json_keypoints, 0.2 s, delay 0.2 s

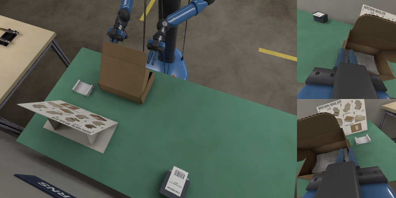R 470 -177 987, 94 -4 -34, -6 -100 -4, 16. L 474 89 988, 94 1 -34, 4 -100 6, 16. Base. Camera 1056 360 1850, -38 -20 -90, -37 93 -5
{"right": {"points": [357.3, -172.0, 1028.1, 471.1, -159.2, 988.0, 468.8, -195.6, 986.4]}, "left": {"points": [361.3, 87.2, 1028.6, 474.8, 70.7, 988.9, 473.5, 107.1, 986.9]}, "base": [0.0, 0.0, 0.000]}

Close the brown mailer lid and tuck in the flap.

{"right": {"points": [352.9, -190.0, 1032.4, 463.7, -172.6, 982.1, 462.1, -225.6, 988.4]}, "left": {"points": [359.7, 95.5, 1047.7, 471.4, 75.8, 1003.8, 468.7, 114.6, 997.1]}, "base": [-0.1, -0.1, 0.000]}
